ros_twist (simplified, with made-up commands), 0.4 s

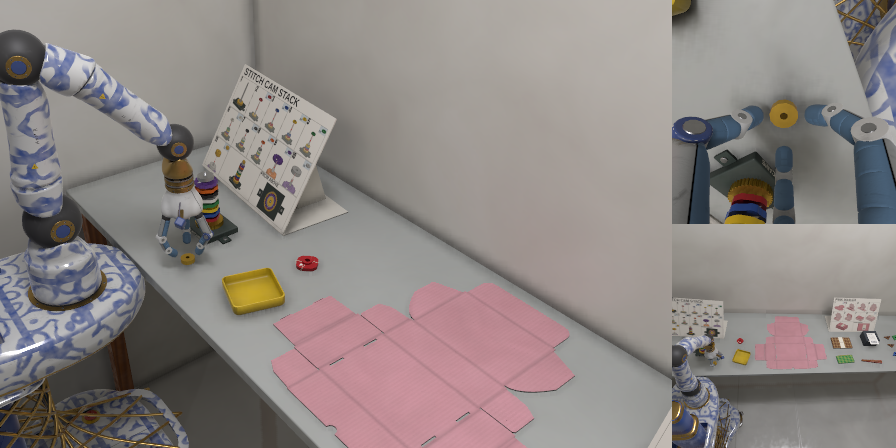R 305 -77 825, -1 0 -100, -51 86 0, 44, tips 0 -30 146, 27 15 147, -26 15 146. Base. Camera -244 -1294 1719, 52 66 -54, 79 -61 2

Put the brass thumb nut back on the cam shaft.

twist: {linear: {x: 0.000, y: 0.000, z: -0.061}, angular: {x: 0.00, y: 0.00, z: 0.00}}
gripper: {position: 0.044}
thumb: {thumb_x: 0.000, thumb_y: 0.000, thumb_z: 0.000}
index: {index_x: 0.000, index_y: 0.000, index_z: 0.000}
middle: {middle_x: 0.000, middle_y: 0.000, middle_z: 0.000}
cmd_vel: {linear: {x: 0.000, y: 0.000}, angular: {z: 0.000}}
